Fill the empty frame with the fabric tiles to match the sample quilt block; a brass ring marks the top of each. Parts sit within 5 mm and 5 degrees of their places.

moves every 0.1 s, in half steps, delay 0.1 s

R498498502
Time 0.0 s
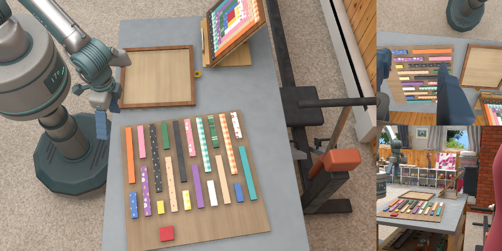C561 R438732389500600501520499598090e377612436

E505510
E516534
E529560
E535574
E531564
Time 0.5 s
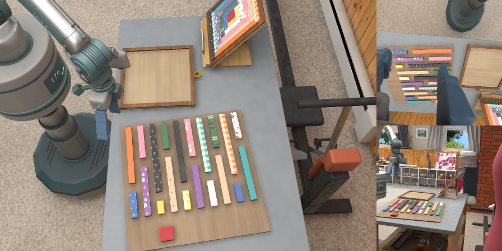C561 R438732389500600501520499598090e377612436

hold
hold
hold
hold
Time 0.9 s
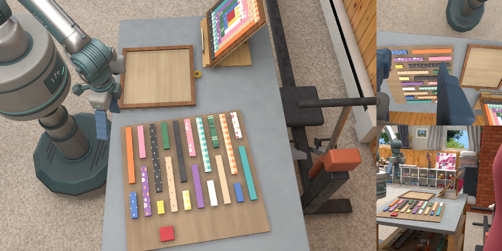C561 R438732389500600501520499598090e377612436

hold
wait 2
B501498500
B505492500
B511483500
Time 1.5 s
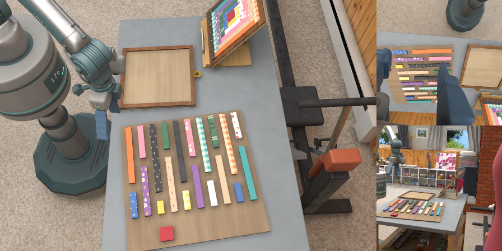C561 R438732389500600501520499598090e377612435

B516473500
B521464500
B526457500
B530451500
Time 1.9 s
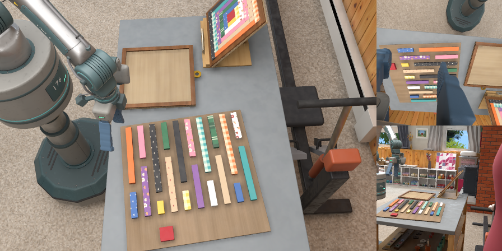C561 R443732378499600501520500598090e381612424

B533446500
B535443500
B535442500
R496496503 B534444500
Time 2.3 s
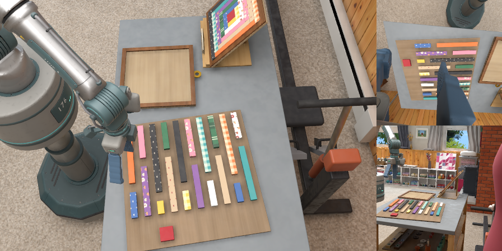C561 R452732353500600501520499598090e390612399

B532447500
B530451500
B526456500
B521464500
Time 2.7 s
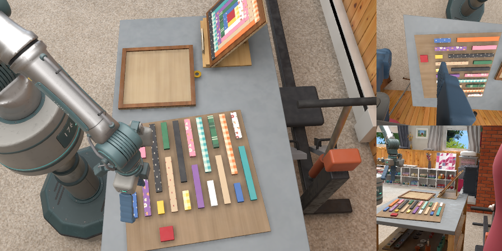C561 R461732327500600501520499598090e399611374

B516473500
B511483500
B505492500
hold
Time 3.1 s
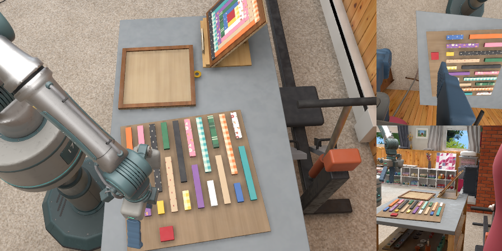C561 R465732314500600501520499598090e404611361

hold
hold
hold
R498502500
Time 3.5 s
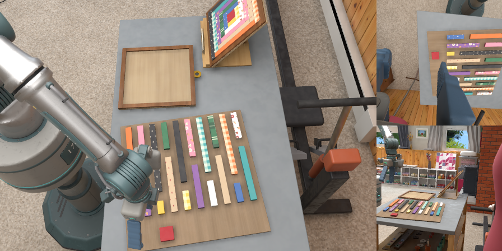C561 R465732314500600501520499598090e404611360

R498510502e504516499
R499526504e502534500
R499542504e504546499
R498550502e507548496
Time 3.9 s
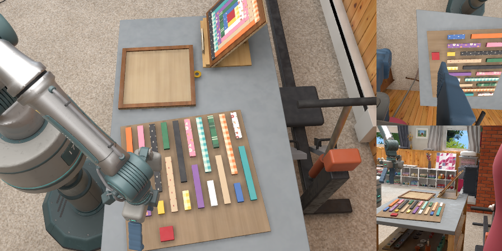C561 R466736314500600501520499598090e404615360

R498548502e507546495
R496540503e504544497
R496538503e502544500
R498540502e504546499
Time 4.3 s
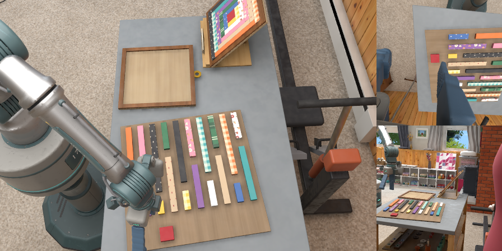C561 R465746314499600501520499598090e405624360

R498538502e504544499
R498526502e498540502
R498510502e498526502
hold
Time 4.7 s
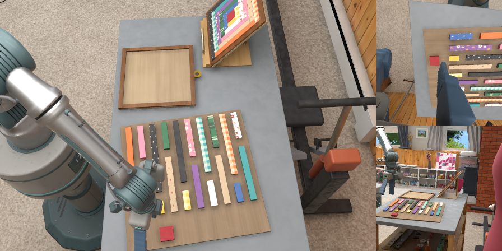C561 R465754314499600501520499598090e404633360

hold
hold
hold
R498498523500506500460
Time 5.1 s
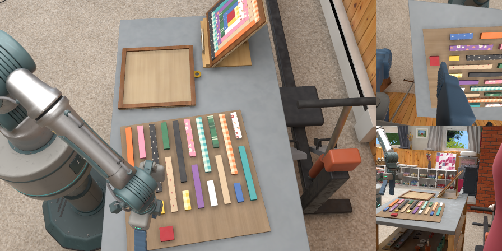C561 R465754314500600501520499598090e404634360

R499498545500516500460
R501498569502530498460
R502498586501542498460
R504498600503552497472
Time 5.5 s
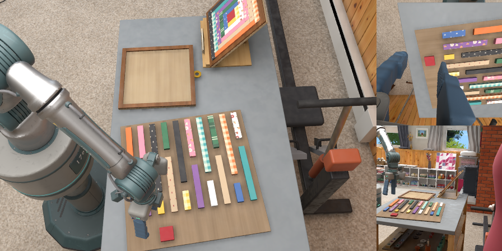C561 R466755322500600501532499595053e403632364

R503500608504556498500
R502502609503556498500
R503506608503558498500
R502512608505558496500
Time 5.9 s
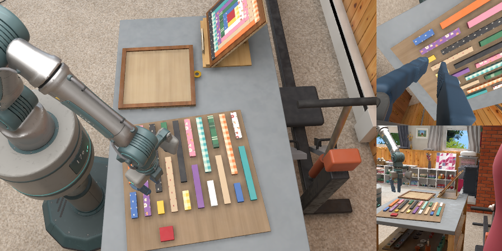C561 R467755344502600502567497575025e400628374

R502520605504556496500
R503532598504556495500
R503542587502554497500
R502550564502546496500
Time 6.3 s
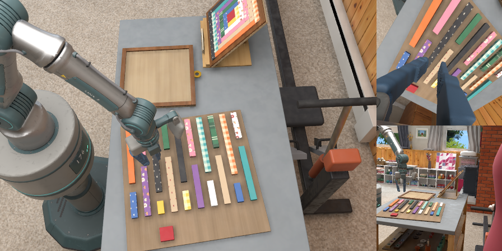C561 R467760366505600502591495540025e400627382

R501552540503536497500
R500542518503522497500
R497530506502510498500
R498514502
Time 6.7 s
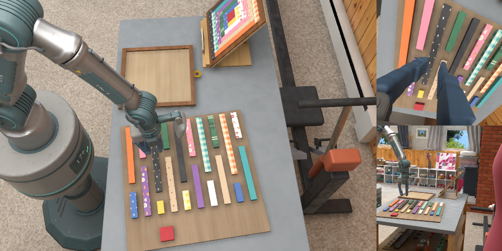C561 R468770375507600501599493514025e407630385

R498502500500500500500
hold
hold
hold
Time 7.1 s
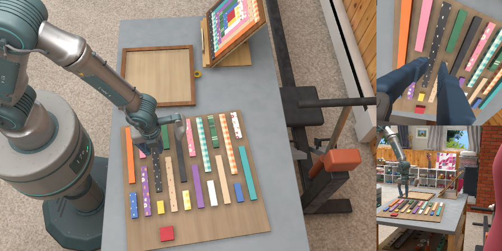C561 R468772375507600501599493512025e409630385

hold
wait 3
R494516499
R490536499500498500500
R490552499
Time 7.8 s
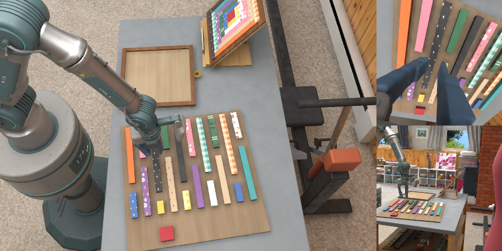C561 R467775375507600501599493513025e409631385

R492558499
R494552499
R496538499
R498522500
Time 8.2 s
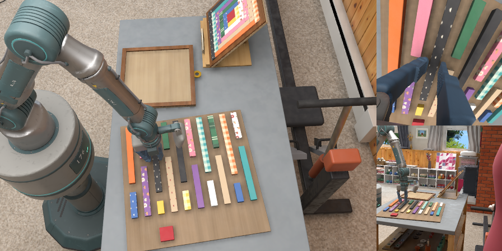C561 R466787375506600501599494513025e418637383

R498512500
hold
hold
hold
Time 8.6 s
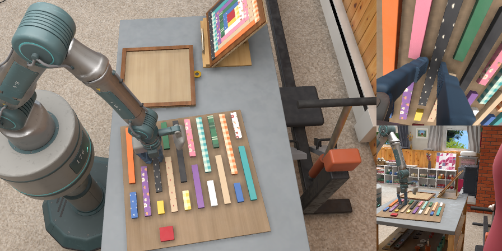C561 R466789375507600501599493513025e421639382

R498498500500500498489
hold
hold
hold
R498488502
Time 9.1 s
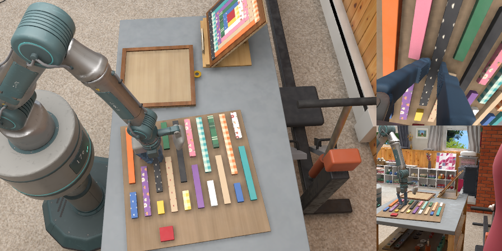C561 R466789375507600501599493513020e421639382

R498470502500500500493
R494456515
R488450543500500502504
R484458570500502502500
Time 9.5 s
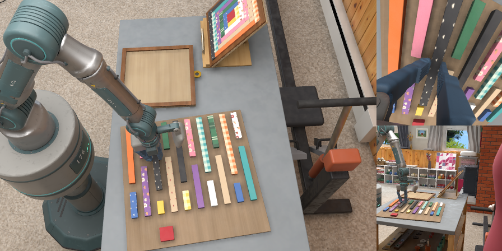C561 R466784376507600501599492513020e417636383

R479472590500504500500
R476486600
R475494602502504500500
R476498602
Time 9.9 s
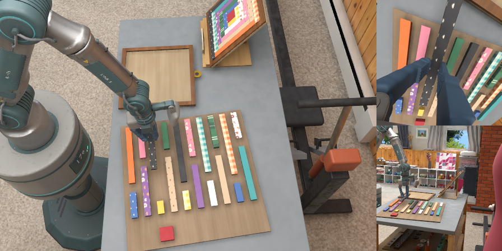C561 R462778394507600500599493511020e410631394

R475500602502504500500
R475498602
R474498602504504500500
R474498602
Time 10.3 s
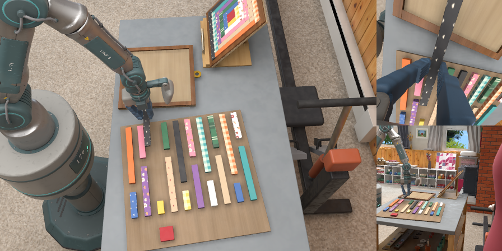C561 R457778415507600499599493509020e407630405

R475500602504504502500
R476500600
R475498600502504500500
R475498599
